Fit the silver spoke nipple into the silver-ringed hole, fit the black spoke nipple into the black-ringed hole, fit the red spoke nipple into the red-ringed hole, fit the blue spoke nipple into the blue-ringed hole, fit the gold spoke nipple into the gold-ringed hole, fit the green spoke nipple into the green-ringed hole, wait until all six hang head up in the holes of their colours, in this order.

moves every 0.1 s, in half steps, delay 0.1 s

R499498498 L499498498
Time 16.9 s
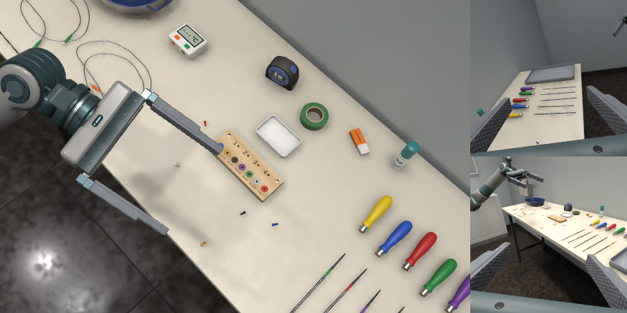C566 R537680165482527595597522512128e485706068 L495663308583530454449512415128e371689318

R499494498 L499494498
R499486498e501488502 L499486498e502486501
R496474499e499474502 L496472499e502474501
R496458499e499460502 L496458499e500458500
R496446499e502448501 L497444497e501448502
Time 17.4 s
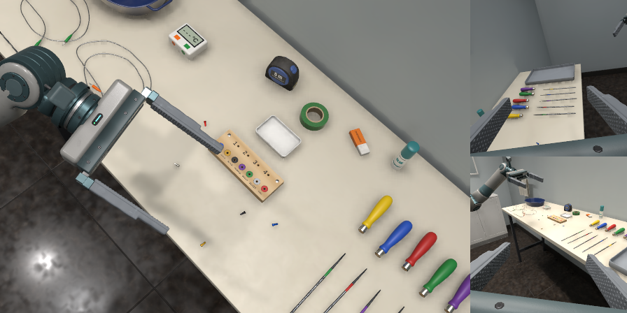C566 R538677165482527595597522512128e485703068 L495661308583530454449511415128e371686318

R499432498e506440502 L497432497e505440506
R499432498e506438502 L499432498e505440506
R499436498e504440501 L499436498e503440503
R498442499e502444501 L499440498e502442501
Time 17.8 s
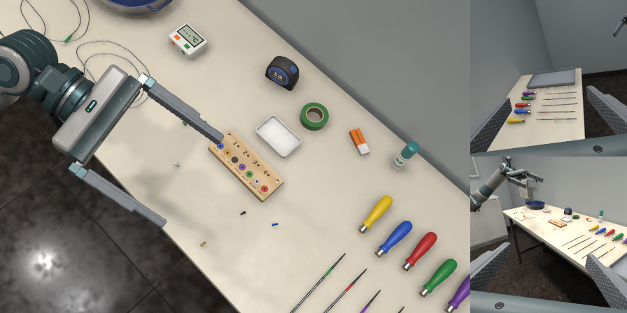C566 R538668165482527595597522512128e485693068 L495651308583530454449511415128e371677318

R496442499e502444501 L499440498e502444501
R497442497e501444502 L497440497e502444501
R497440497e501442502 L496440499e502442501
R499440498e501442502 L496440499e502440501
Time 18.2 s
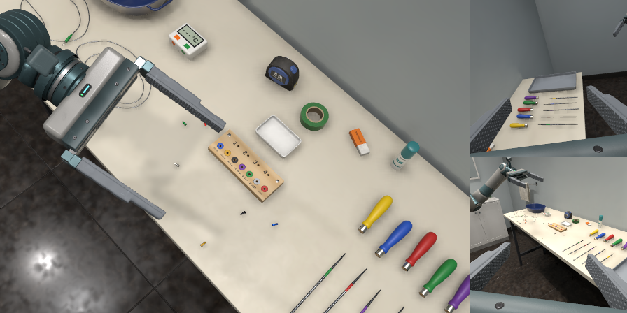C566 R537658165482527595597522512128e485684068 L495642308583530454449512415128e371668318

R499442498e501442502 L498440499e502442501
R499442498e501442502 L499442498e502442501
R499442498e500442500 L499440498e502442501
R496442499e500442500 L497440497e500442500
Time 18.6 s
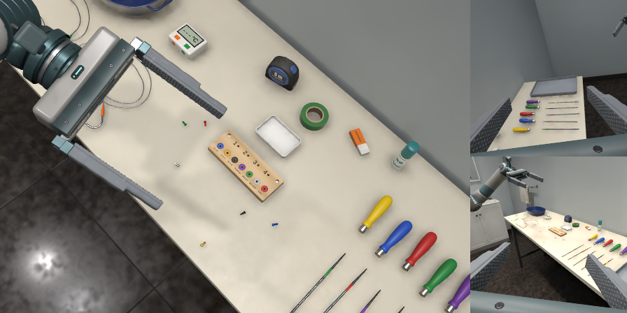C566 R538649165482527595597522512128e485675068 L495633309583530454449511415128e371658318

R496442499e500442500 L497440497e500442500
R496440499e501442502 L497440497e502440501
R499444498e499444502 L497444497e500442500
R499452498e497448503 L499452498e499446498
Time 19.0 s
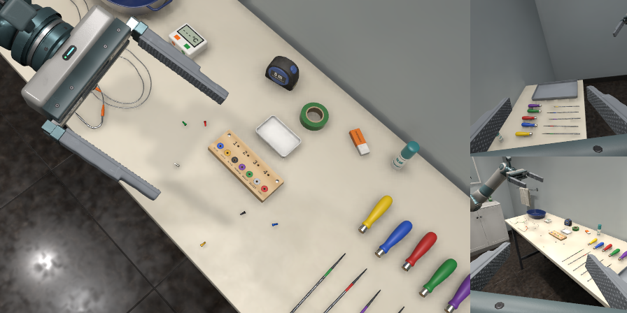C566 R537640165482527595597522512128e485666068 L495623308583530454449511415128e371649318

R499466498e497462503 L499466498e499460498
hold
hold
hold
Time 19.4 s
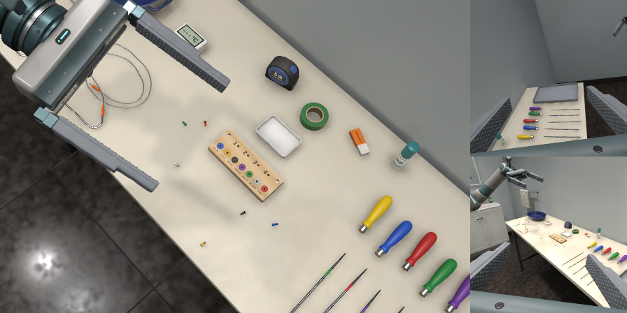C566 R538635165482527595597522512128e485661068 L495619308583530454449512415128e371644318

hold
L493512504510498503460
L488534511519496506460
L480570525540494512460
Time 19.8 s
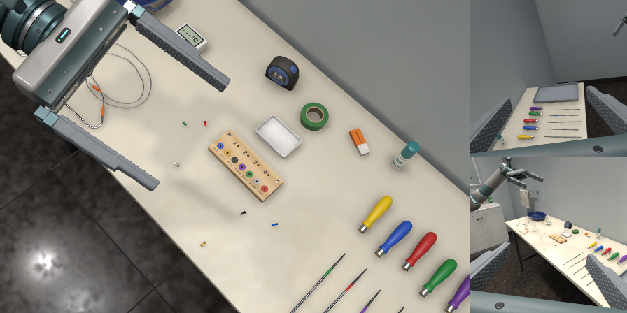C566 R538635165482527595597522512128e485661068 L495620309583532455449513415098e370644317

L475602536558494517460
L470622545569498520460
L469632549574500524472e474496490
L468634551577504527500e484504491
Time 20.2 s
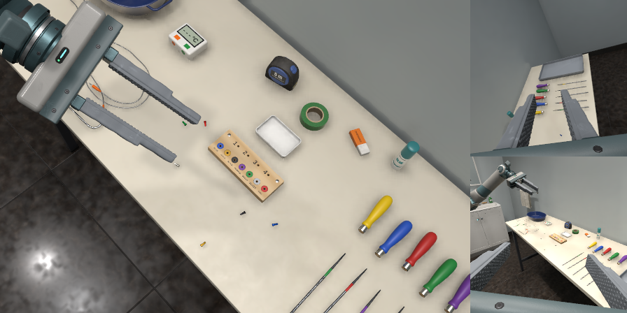C566 R538635165482527595597522512128e485661068 L491636315581550469449534421028e364643316

L466636551577508529500e488504492
L466634551576512533500e498514493
L466634551573514536500e501506498
L468632551570518537500e505496504
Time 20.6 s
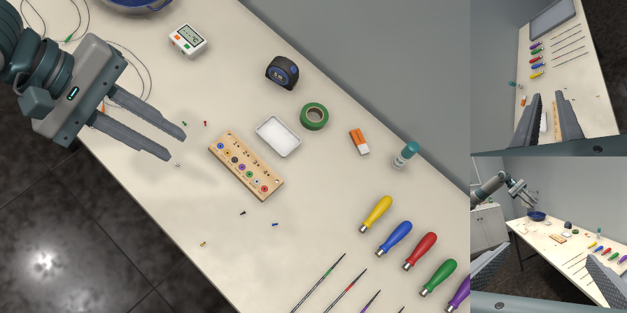C566 R538635165482527595597522512128e485661068 L486658323570571492438554442024e363645314

L468632551567520541500e513504504
L467630549567524543500
L469630549564524546500
L467630549559526549500
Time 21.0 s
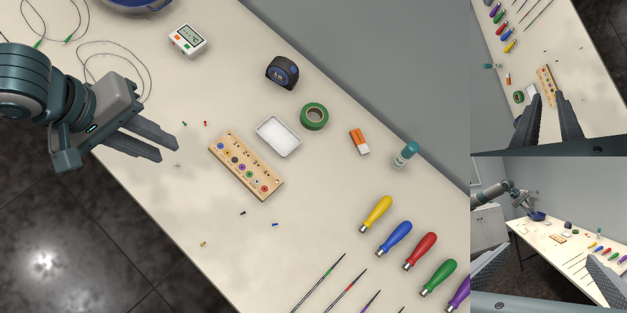C566 R538635165482527595597522512128e485661069 L482680332553584514421554471024e365645315

R497498497 L467628549554528549500e539488524
L470616543547528545500e544494521
L474598538538526540500
L481572528528520531500
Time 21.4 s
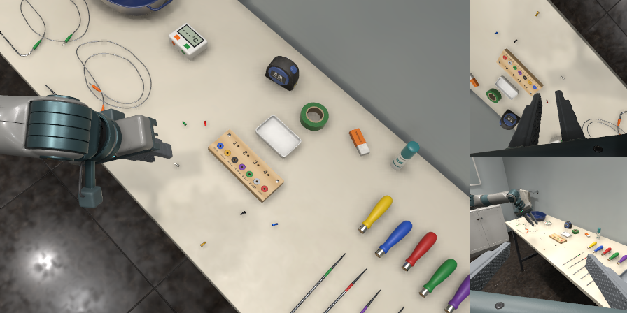C566 R538635165482527595597522512128e485661068 L477701339533589533407536498024e370642319

L484548518518514522500
L489526509
hold
hold
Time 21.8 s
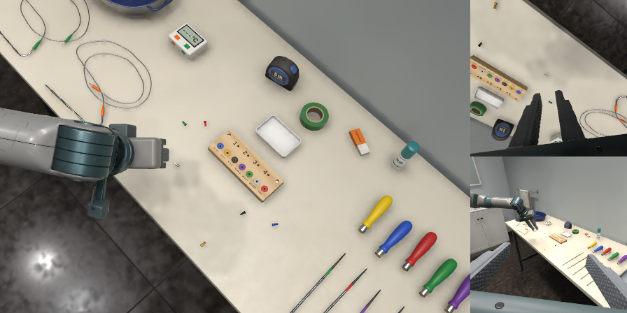C566 R538635165482527595597522512128e485661068 L475709342525588539403524508024e373641320

L498500499
hold
hold
L504506499492490500500
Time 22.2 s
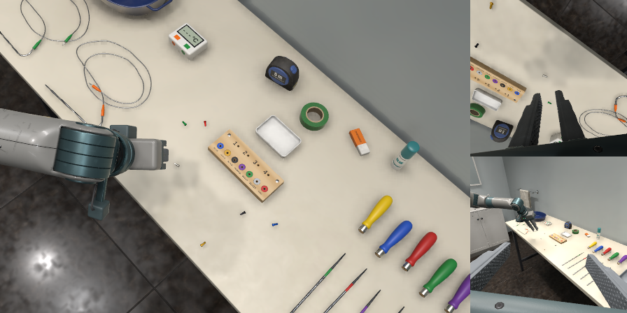C566 R538635165482527595597522512128e485661068 L475710343525588540403523509024e374641321

L510516501481476501500
L523530507464452502500
L532542512451428502500e594522513
L540550514446412505500
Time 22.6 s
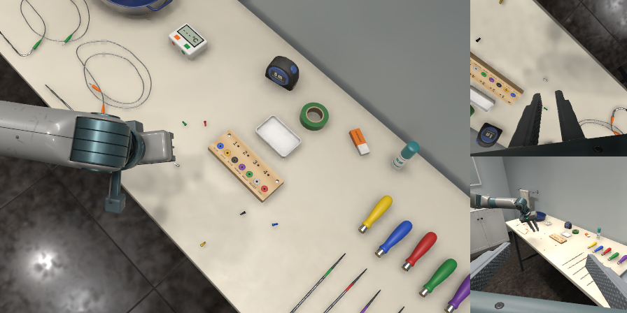C566 R537635165482527595597522512128e485661068 L477713344519593532403523490024e378643321

L538554511448404507500
L533554510455408510500
L525554505464416510500
L516546501476436510500
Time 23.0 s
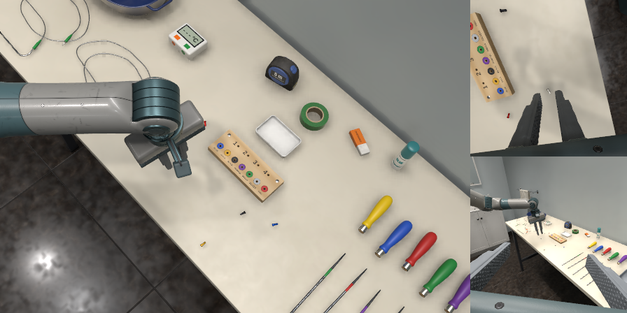C566 R538635165482527595597522512128e485661068 L484724346502600508425507434024e399650322

L511536499486458506500
L505522497494478505500
hold
L498502499
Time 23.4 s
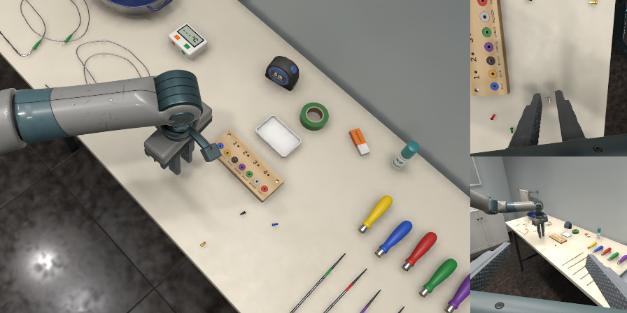C566 R538635165482527595597522512128e484661068 L485729346498600501438500421024e406654320

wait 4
L496494499
hold
hold
L497496497
